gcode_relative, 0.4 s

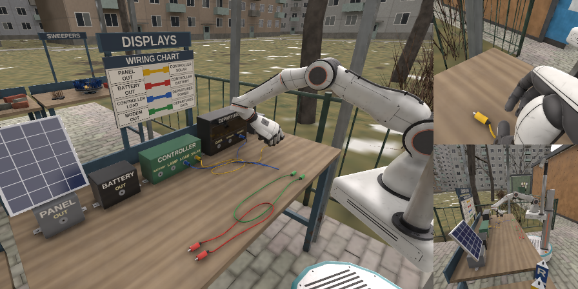R 678 137 43, 30 -30 -91, -70 -72 0, 9, tips 24 45 155, 25 89 156, 9 62 105, -14 57 94, -31 56 84. Base. Camera -317 756 594, 85 -27 -44, -30 -95 -1

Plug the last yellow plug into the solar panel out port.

G91 G1 X9.0 Y-9.3 Z-7.1 A0.9 B-0.2 C-1.2 S9.3
